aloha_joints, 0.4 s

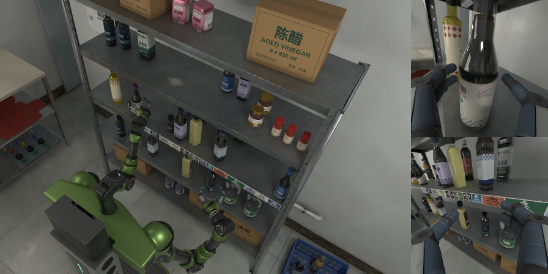R joints 37 24 138 105 -99 75, 504 -244 977, 86 51 -9, 51 -86 1, 74, tips 0 -46 146, 12 45 146, -12 44 146. L joints 11 43 110 -9 -63 94, 723 466 1055, 52 86 0, 86 -52 0, 81, tips 0 50 146, 12 -49 146, -12 -48 147. Torso joints 272. Base. Camera -366 -645 2442, 59 32 -74, 55 -83 8
[0.193, 0.757, 1.919, -0.154, -1.106, 1.638, 0.64, 0.000, 0.050, 0.146, 0.012, -0.049, 0.146, -0.012, -0.048, 0.147, 0.639, 0.411, 2.404, 1.835, -1.732, 1.305, 0.59, 0.000, -0.046, 0.146, 0.012, 0.045, 0.146, -0.012, 0.044, 0.146, 0.272, 0.000, 0.000, 0.000]

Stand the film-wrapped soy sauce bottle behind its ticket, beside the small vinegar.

[0.114, 0.713, 2.034, -0.234, -1.182, 1.658, 0.64, 0.000, 0.050, 0.145, 0.012, -0.049, 0.146, -0.012, -0.049, 0.146, 0.594, 0.434, 2.489, 1.581, -1.667, 1.426, 0.65, 0.000, -0.051, 0.145, 0.012, 0.049, 0.146, -0.012, 0.049, 0.146, 0.272, 0.000, 0.000, 0.000]
